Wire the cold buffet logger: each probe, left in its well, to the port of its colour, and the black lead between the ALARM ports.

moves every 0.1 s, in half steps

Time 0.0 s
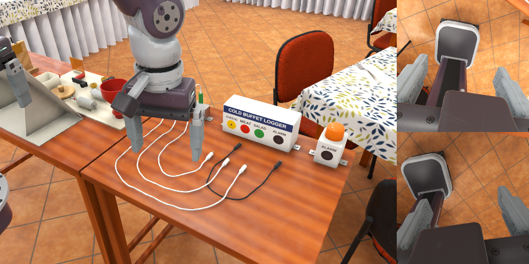C536 R484589358501600500597500476094e448477333 L395587397499600500597501476094e360479365

R498498498 L498498498
B501496502
B504487506
B508475513
B513463519
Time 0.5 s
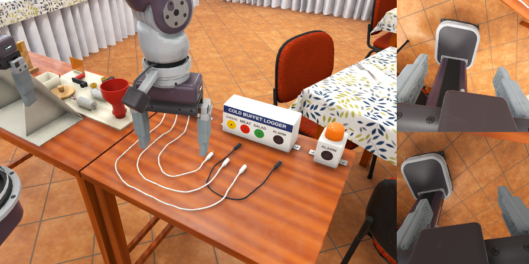C536 R488589361501600501598499478094e453477335 L399587397500600500598500478094e364479365

B516453524
B519446527
B521442530
B521441531
B520442530
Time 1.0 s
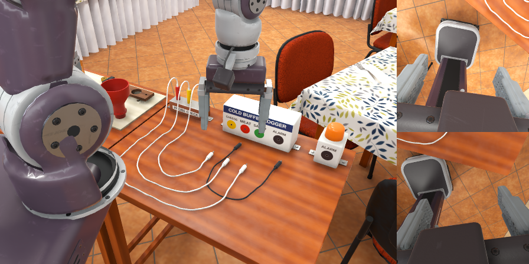C536 R516590377500600500599500489094e480477347 L423587404499600500599501489094e389479367

B518447527
B516454524
B513463520
B509474513
B504487506
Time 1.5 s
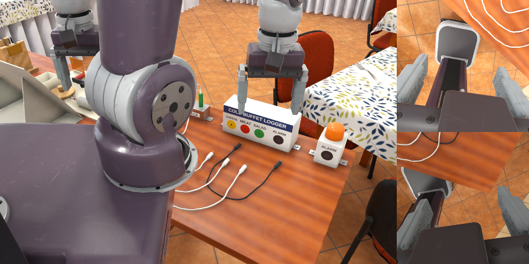C536 R532590390500600500600500496094e500477358 L438587410499600499600501496094e408479371

hold
hold
L495498497
hold
hold
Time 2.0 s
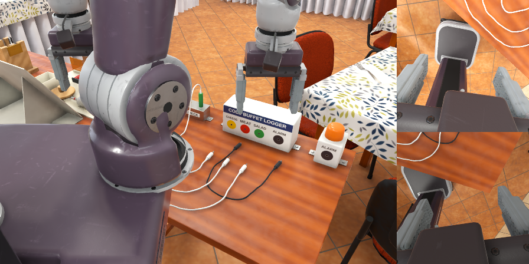C536 R531589389500600501600500496094e501477358 L437587409500600500600500496094e409479371

hold
hold
hold
L495498497
R498502498 L498502498
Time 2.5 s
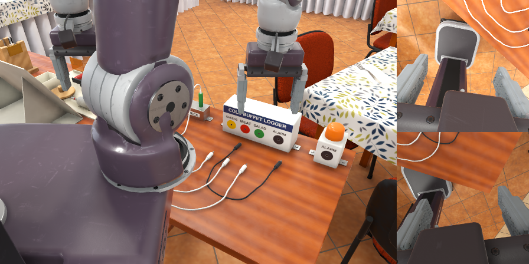C536 R531589389500600501600500496094e501477358 L437587410499600500600501496094e409479371

R500510498e502512500 L500510498e500512500
R500520498e500524498 L500522498e500524498
R498530498e498534498 L498530498e500534498
R498538498e500540502 L498538498e500540500
R498548498e505546503 L498548498e503546504
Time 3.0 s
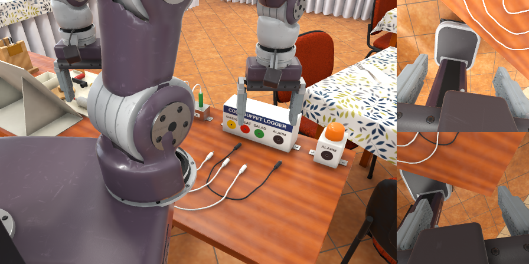C536 R532598389500600500600500496094e502484358 L437595409499600499600501496094e409486371

R498552498e505548505 L498554498e505548505
R498548498e503546504 L498548498e503546504
R498540498e500542500 L498540498e500542500
R498538498e500542500 L498538498e500542500
R498536498e498542498 L496538499e500542498
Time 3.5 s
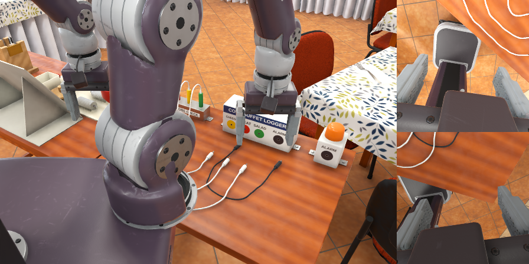C536 R532610389500600500600500496094e503496359 L437608410499600499600501496094e410498372

R498538498e498542498 L496540499e500542498
R498540498e500542500 L498542498e500542500
R498540498e500542500 L498540498e500542500
R498540498e500542500 L498540498e500542500
R498540498e500542500 L498540498e500542500
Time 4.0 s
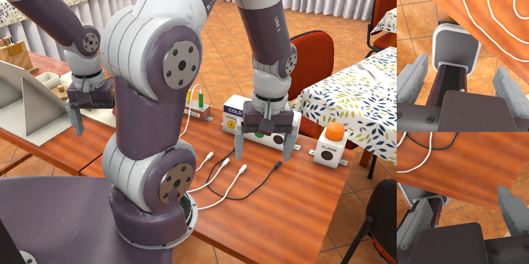C536 R532622389500600500600500496094e502507359 L437619410499600499600501496094e409509372

R498540498e500542500 L498542498e500542500
R498540498e500542500 L498542498e500542500
R498540498e500542500 L498540498e500542500
R498540498e500542500 L498540498e500542500
R498540498e500542498 L498540498e500542498
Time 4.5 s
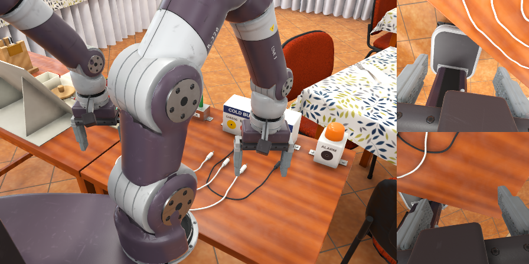C536 R532633389500600500600500496094e503519359 L437631410499600499600501496094e410521372

R498538498e498542498 L498540498e500542498
R498538498e498542498 L498540498e500542498
R498536498e498540498 L498538498e500540498
R498530498e495538495 L500530498e497538494
R498520498e495530495 L500520498e495528495
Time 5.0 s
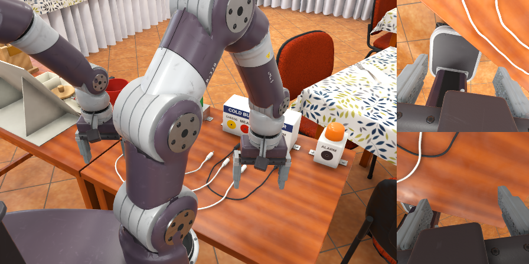C536 R532643389500600500600500496094e502530359 L437640410499600499600501496094e409532372

R498510498e497516496 L498510498e497516496
hold
hold
R494500503500502500461
R482500529504510499500
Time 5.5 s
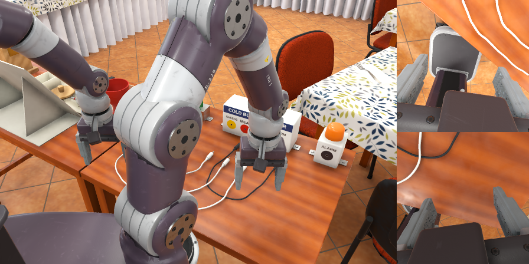C536 R531644390500600501600500494067e501532358 L437641410499600500600501496094e409534371

R467500562510518499500
R452500588514526498500
R445502603516530498500
R444506612518532495500
R448514611518534495500
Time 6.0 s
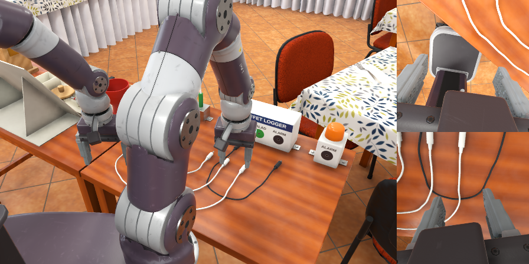C536 R518645416505599512595499469055e496534367 L437641410499600500600501496094e409534371

R453532608518534495500
R464548598517532493500
R478556570515526494500
R493554537512520496500
R498532514508512499500
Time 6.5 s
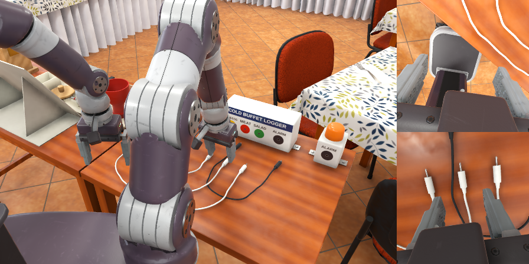C536 R513658434513597520585499447055e494544383 L437641410499600500600501496094e409534371

R498510502
hold
R500498498
R500502498500500500460
R494520487502500498500
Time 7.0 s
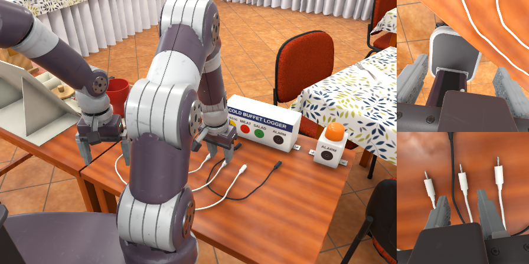C536 R513659434514597522585500447025e494545384 L437641410499600499600501496094e409534371

R490540473
R491542477
R497532490
R498516498
R498506498500500500507
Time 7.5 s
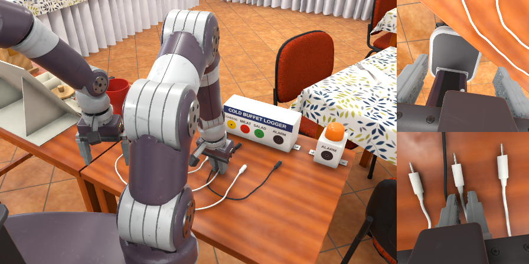C536 R511667431514596522585500447017e494551386 L437641410499600499600501496094e409534371

hold
R500498498
R505498505
R510498515
R513498522
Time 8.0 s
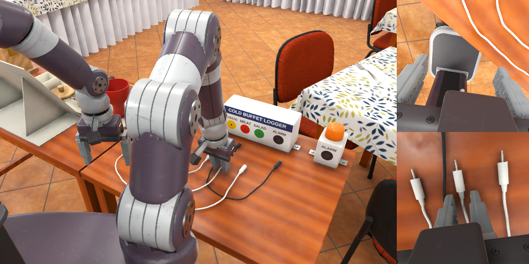C536 R513667433514596522585500447022e495551387 L437641410499600500600501496094e409534371

R516498526
R513496522
R508496515
R503498508
hold
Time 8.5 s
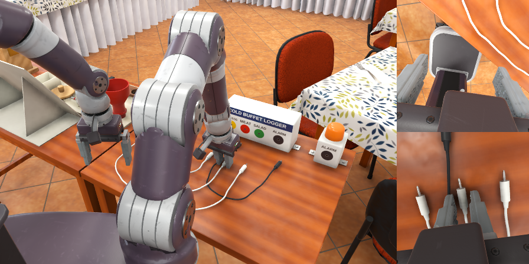C536 R516667438514596522585500447022e496553390 L437641410499600500600501496094e409534371

hold
hold
hold
R498496498
R497494496
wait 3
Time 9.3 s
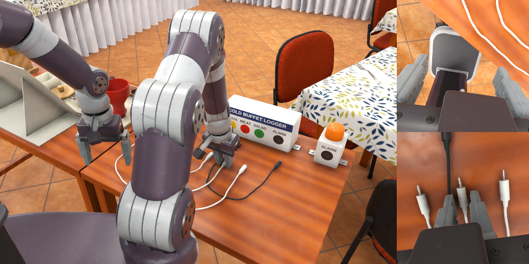C536 R515667438514596522585500447022e496552390 L437641410499600499600501496094e409534371

R498498498500500500478
hold
hold
hold
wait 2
R499472506
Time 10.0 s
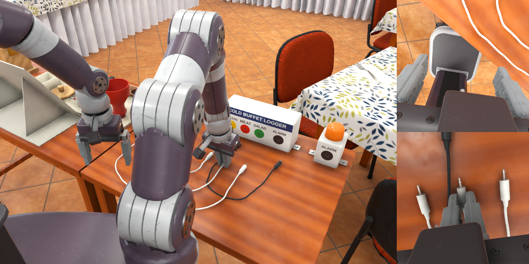C536 R515667438514597522585500447010e496552390 L437641410499600499600501496094e409534371

R496448517
R490442542
R486452567500498500500
R489476587
R491498590
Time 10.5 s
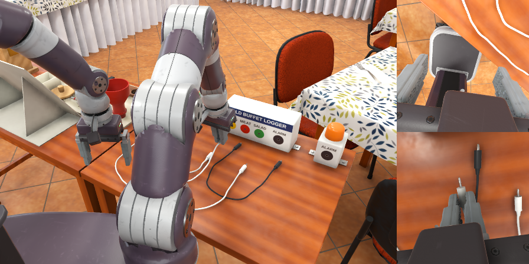C536 R513656454514597522585499447010e493550392 L437641410499600500600501496094e409534371

R501512573
R509514547
R509508521
hold
hold
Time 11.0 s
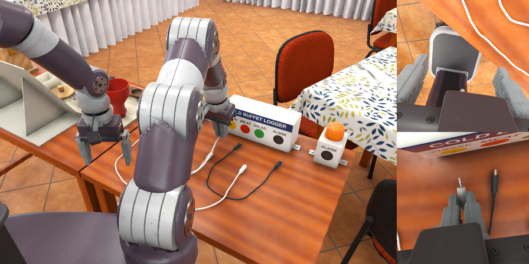C536 R514658463514596522585500447010e494558398 L437641410499600500600501496094e409534371

hold
R511500519
R521500535498500502500
R521500535
R516498524
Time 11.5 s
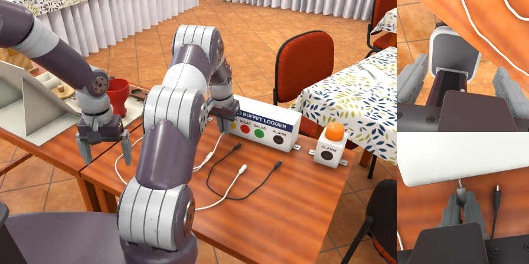C536 R518659469513597521585500447010e496562401 L437641410499600499600501496094e409534371

R511496517
R508494515
hold
R506496513
hold
hold
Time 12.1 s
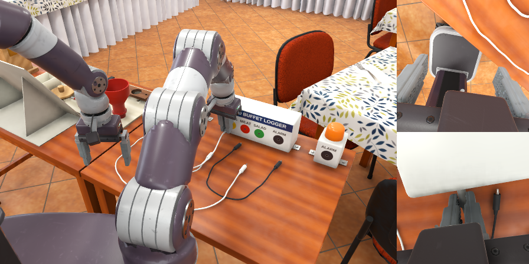C536 R519659470512597519585500447010e497565403 L437641409500600500600500496094e409534371

R498496498
R490496485
R482498472
R481496470
R489496479
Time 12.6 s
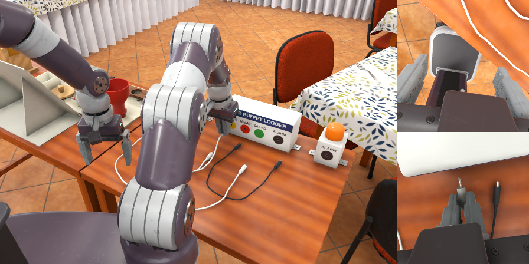C536 R516659466513597522585500447010e495560400 L437641410499600499600501496094e409534371

hold
R498498498
hold
R500496500
R506494511
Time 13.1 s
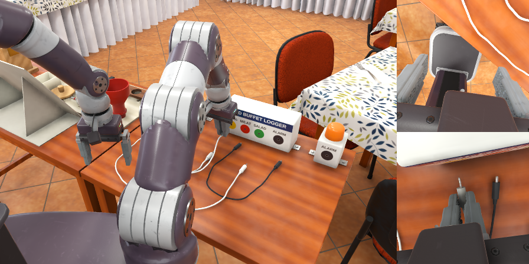C536 R516659465513597522585500447010e495560400 L437641410499600499600501496094e409534371

R511494521502500498500
R511496521
R511496517
R508496513
R508498511
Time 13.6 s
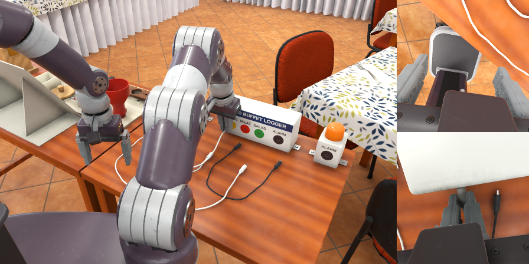C536 R519658470514597522585500447011e497563402 L437641410499600499600501496094e409534371

R503498510
hold
hold
hold
R503496508
R508496513
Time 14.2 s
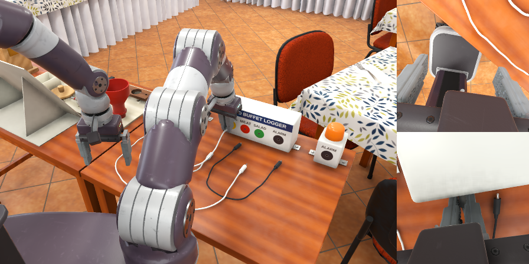C536 R520658471514597521585500447011e497565403 L437641410499600500600501496094e409534371

R511498519
R511498523
hold
hold
hold
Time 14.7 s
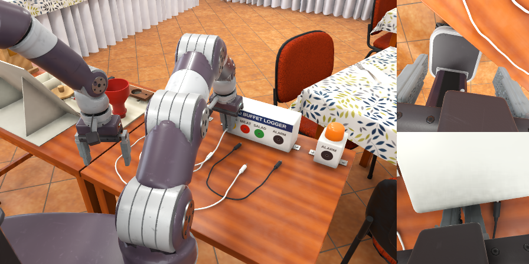C536 R521658473513597519585499447011e498568404 L437641409500600500600500496094e409534371

R501494506
R495494497
hold
R495496495
hold
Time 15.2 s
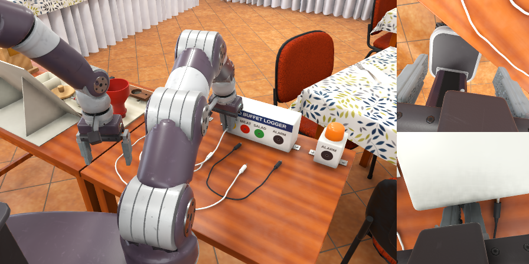C536 R521658473514597522585500447011e497565403 L437641410499600499600501496094e409534371

hold
R498496500
R498496502500500500516
hold
hold
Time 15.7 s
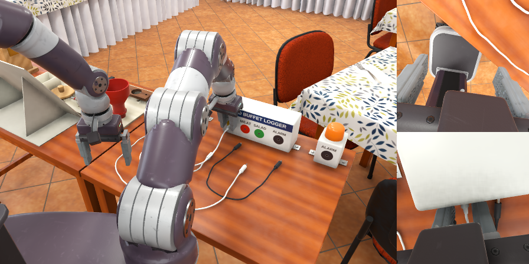C536 R521658473514596522585500447027e497566403 L437641410499600500600501496094e409534371

hold
R499494496
R497472482500502500500
R499452464500506500500
R506460432500512500500
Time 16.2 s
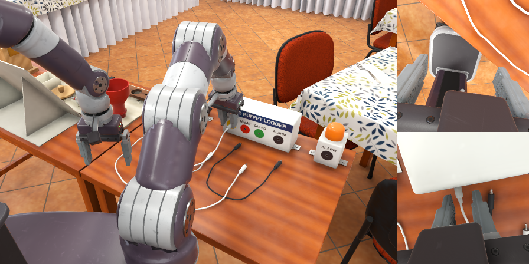C536 R521652468515596522583500445027e497560400 L437641410499600499600501496094e409534371

R515486411500516500500
R516516429500514500500
R512532460498510500500
R506526485498506500500
hold
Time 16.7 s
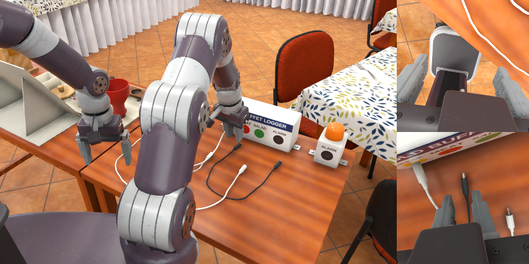C536 R524657456516597521578500437027e499555394 L437641410499600499600501496094e409534371

hold
R497496496
hold
hold
R504528499500504500500
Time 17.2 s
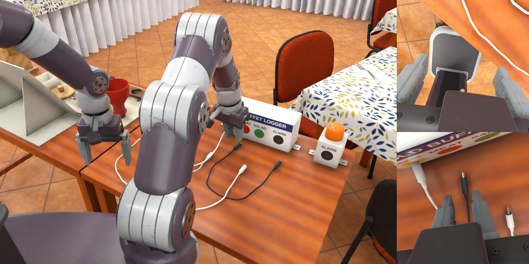C536 R524657456516596521578500437027e499555394 L437641410499600499600501496094e409534371

R508554501500508500500
R509554505
R507534505
R502514502500500498500
hold
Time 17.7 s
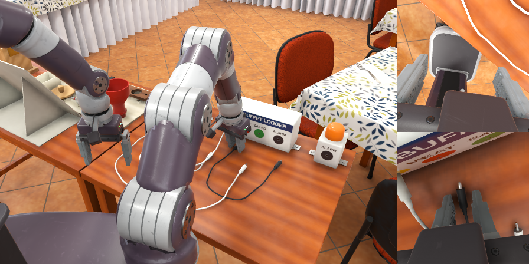C536 R526667457517597519575499434027e501562399 L437641410499600499600501496094e409534371

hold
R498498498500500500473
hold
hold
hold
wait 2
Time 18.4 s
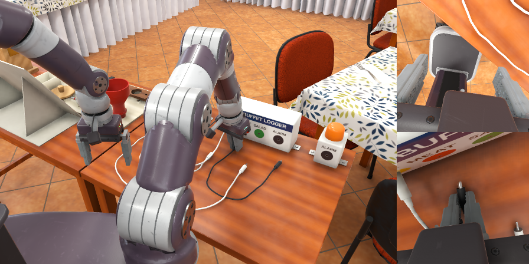C536 R526667457517597519575499434010e500563399 L437641410499600499600501496094e409534371

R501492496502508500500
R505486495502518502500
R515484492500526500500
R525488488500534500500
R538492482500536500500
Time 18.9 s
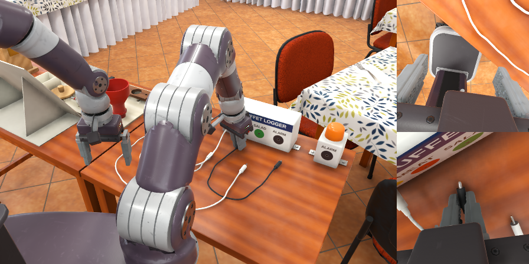C536 R529665455520597516562500422011e501562398 L437641410499600499600501496094e409534371

R547496477500534500500
R552498470
R552496468500498498500
R550490468500478498500
R546484469500464500500
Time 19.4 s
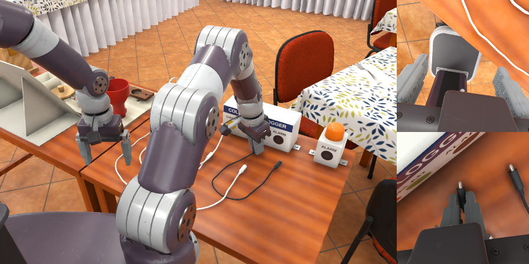C536 R543664448521597514556500417010e508561395 L437641410499600499600501496094e409534371

R539478474502458500500
R531476475500456500500
R520476485500458500500
R511482490500462500500
R505490495500476500500
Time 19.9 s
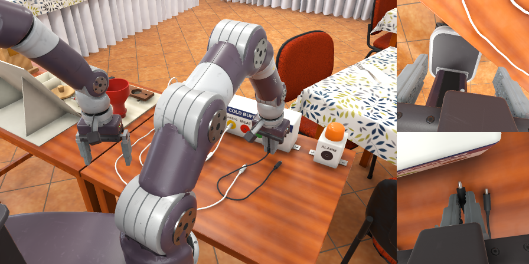C536 R551659443514597522582501443010e514557388 L437641410499600499600501496094e409534371

hold
hold
hold
R506494511500498498500
R516492524
